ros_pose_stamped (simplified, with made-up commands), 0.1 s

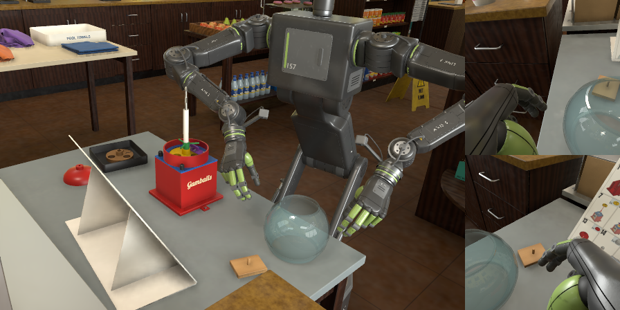R 463 68 144, -13 48 -87, 97 23 -1, 69, tips 15 5 125, 24 89 125, 6 89 125, -10 40 66, -22 39 59. L 412 325 126, 16 -44 -89, -95 -32 -1, 70, tips 15 -4 125, 24 -89 126, 6 -89 125, -10 -40 66, -21 -39 59. Base. Camera 1319 616 722, -73 -53 -43, -60 80 5
right_pose: {position: {x: 0.4629, y: 0.0679, z: 0.1437}, orientation: {x: -0.599, y: -0.759, z: -0.153, w: 0.205}}
right_gripper: {position: 0.0695}
right_thumb: {thumb_x: 0.0146, thumb_y: 0.0049, thumb_z: 0.1247}
right_index: {index_x: 0.0237, index_y: 0.0892, index_z: 0.1254}
right_middle: {middle_x: 0.0061, middle_y: 0.0895, middle_z: 0.1252}
right_ring: {ring_x: -0.0097, ring_y: 0.0403, ring_z: 0.0658}
right_little: {little_x: -0.0215, little_y: 0.0393, little_z: 0.0594}
left_pose: {position: {x: 0.4125, y: 0.3254, z: 0.1260}, orientation: {x: 0.789, y: -0.566, z: 0.198, w: 0.134}}
left_gripper: {position: 0.0700}
left_thumb: {thumb_x: 0.0149, thumb_y: -0.0041, thumb_z: 0.1247}
left_index: {index_x: 0.0241, index_y: -0.0894, index_z: 0.1256}
left_middle: {middle_x: 0.0059, middle_y: -0.0888, middle_z: 0.1252}
left_ring: {ring_x: -0.0097, ring_y: -0.0400, ring_z: 0.0659}
left_little: {little_x: -0.0215, little_y: -0.0395, little_z: 0.0591}
base: {forward: 0.0000, left: 0.0000, turn_left: 0.000}

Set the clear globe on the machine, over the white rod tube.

right_pose: {position: {x: 0.4748, y: 0.0831, z: 0.0975}, orientation: {x: -0.595, y: -0.762, z: -0.156, w: 0.203}}
right_gripper: {position: 0.0693}
right_thumb: {thumb_x: 0.0147, thumb_y: 0.0046, thumb_z: 0.1247}
right_index: {index_x: 0.0236, index_y: 0.0894, index_z: 0.1254}
right_middle: {middle_x: 0.0061, middle_y: 0.0892, middle_z: 0.1252}
right_ring: {ring_x: -0.0098, ring_y: 0.0406, ring_z: 0.0664}
right_little: {little_x: -0.0213, little_y: 0.0393, little_z: 0.0587}
left_pose: {position: {x: 0.4128, y: 0.3254, z: 0.0759}, orientation: {x: 0.800, y: -0.542, z: 0.213, w: 0.145}}
left_thumb: {thumb_x: 0.0150, thumb_y: -0.0042, thumb_z: 0.1247}
left_index: {index_x: 0.0240, index_y: -0.0896, index_z: 0.1256}
left_middle: {middle_x: 0.0059, middle_y: -0.0890, middle_z: 0.1252}
left_ring: {ring_x: -0.0098, ring_y: -0.0400, ring_z: 0.0659}
left_little: {little_x: -0.0212, little_y: -0.0395, little_z: 0.0586}
base: {forward: -0.0001, left: 0.0001, turn_left: 0.000}
